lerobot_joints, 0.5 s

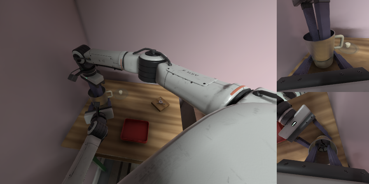R joints 79 6 -82 39 -102 86 -76, 619 -113 76, 0 0 -100, 95 31 0, 40. L joints 25 -8 -49 69 147 37 52, 618 -112 25, 86 -30 -40, -33 -94 0, 85. Torso joints 391. Base. Head -35 46. Camera 135 -47 561, 57 -40 -72, -58 -82 0
{"right_j1.pos": 79.3, "right_j2.pos": 6.2, "right_j3.pos": -82.2, "right_j4.pos": 38.5, "right_j5.pos": -101.6, "right_j6.pos": 85.8, "right_j7.pos": -75.9, "right_grip.pos": 31, "left_j1.pos": 24.9, "left_j2.pos": -7.6, "left_j3.pos": -48.6, "left_j4.pos": 68.6, "left_j5.pos": 147.3, "left_j6.pos": 36.9, "left_j7.pos": 52.4, "left_grip.pos": 67, "t1.pos": 391.3, "forward.pos": 0.0, "left.pos": 0.0, "turn_left.pos": 0.0, "pan.pos": -35.4, "tilt.pos": 46.0}

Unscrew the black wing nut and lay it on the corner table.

{"right_j1.pos": 78.7, "right_j2.pos": 6.3, "right_j3.pos": -80.7, "right_j4.pos": 38.9, "right_j5.pos": -103.2, "right_j6.pos": 86.2, "right_j7.pos": -16.6, "right_grip.pos": 31, "left_j1.pos": 25.0, "left_j2.pos": -7.5, "left_j3.pos": -48.6, "left_j4.pos": 68.3, "left_j5.pos": 147.5, "left_j6.pos": 36.9, "left_j7.pos": 52.3, "left_grip.pos": 59, "t1.pos": 391.2, "forward.pos": -0.1, "left.pos": 0.0, "turn_left.pos": 0.0, "pan.pos": -35.3, "tilt.pos": 46.0}
